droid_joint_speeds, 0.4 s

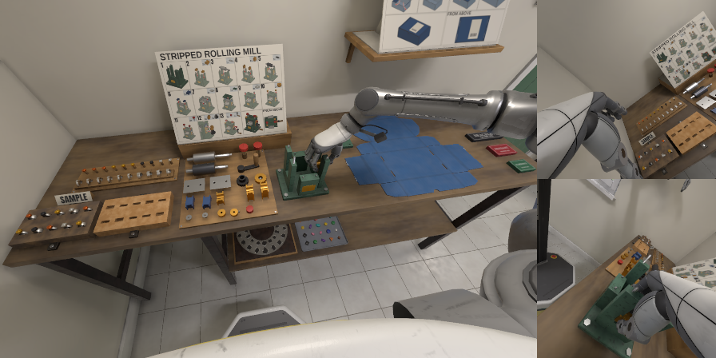R joints 63 72 -71 108 117 -53 -57, 562 -258 86, 0 1 -100, -5 100 1, 18, tips 16 35 133, 24 69 135, 6 69 135, -12 68 132. L joints -2 90 48 122 95 -97 32, 435 516 445, 0 0 -100, -100 0 0, 104, tips 9 10 133, 25 -112 135, 6 -113 135, -11 -113 131. Torso joints 718. Base. Head -9 51. Camera 129 -11 602, 61 -10 -78, -16 -99 0

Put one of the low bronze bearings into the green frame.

[-0.03, -0.02, -0.01, -0.01, -0.02, 0.02, -0.01, 0.97, -0.003, 0.000, 0.000, 0.003, 0.002, 0.001, 0.000, 0.000, 0.000, 0.000, 0.000, 0.000, 0.00, 0.00, 0.00, 0.00, 0.00, 0.00, 0.00, 0.00, 0.000, 0.000, 0.000, 0.000, 0.000, 0.000, 0.000, 0.000, 0.000, 0.000, 0.000, 0.000, 0.000, 0.000, 0.000, 0.000, 0.00, 0.00]
